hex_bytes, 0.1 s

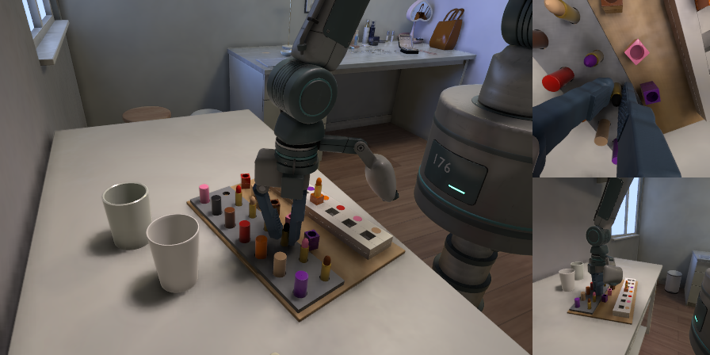R 51 382 475, 0 100 0, 99 0 -14, 12. Base. Camera 419, 1 50 87, 100 -3 0

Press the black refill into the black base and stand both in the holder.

81B80677E800800800FFF800800800
